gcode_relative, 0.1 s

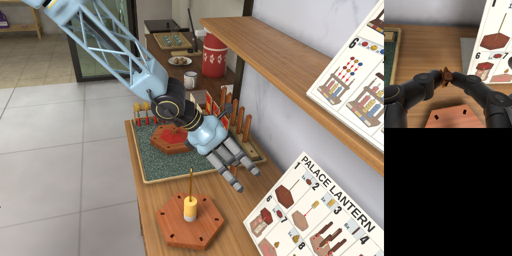R 721 -451 998, 56 -39 -73, -52 -85 6, 8, tips 0 -19 174, 30 95 176, 0 12 175, -30 108 170. Base. Camera 174 -806 1533, 59 57 -57, 71 -70 3

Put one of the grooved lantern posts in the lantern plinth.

G91 G1 X-14.6 Y-7.3 Z2.3 A0.0 B0.1 C0.3 S0.0
